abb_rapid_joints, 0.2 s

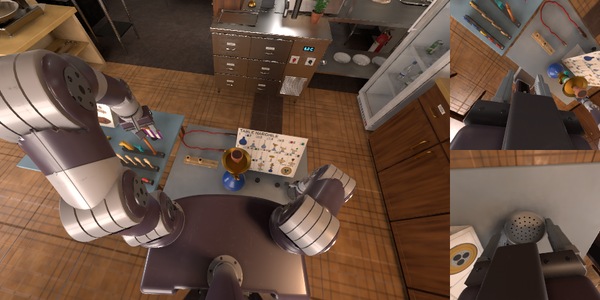R joints 44 105 35 23 1 18 46, 314 -428 29, 0 0 -100, -100 1 0, 83. L joints 22 0 23 113 1 36 -1, 376 313 581, 14 5 -99, 37 -93 1, 46. Torso joints 959. Base. Camera 8 1 1118, 49 2 -87, 4 -100 0
T_ROB_R: MoveAbsJ [43.5,104.6,34.6,22.9,1.0,17.9,45.9], vmax, fine, tool0;
T_ROB_R: g_MoveTo 82.7;
T_ROB_L: MoveAbsJ [22.1,-0.1,23.3,112.9,1.0,35.7,-1.2], vmax, fine, tool0;
T_ROB_L: g_MoveTo 45.6;
Set_torso [959.4];
Set_base [0.0,0.0,0.0];

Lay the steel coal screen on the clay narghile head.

T_ROB_R: MoveAbsJ [41.5,88.4,46.9,31.7,0.8,13.2,48.4], vmax, fine, tool0;
T_ROB_R: g_MoveTo 72.9;
T_ROB_L: MoveAbsJ [22.2,-0.1,23.3,112.9,1.1,35.6,-1.3], vmax, fine, tool0;
T_ROB_L: g_MoveTo 46.2;
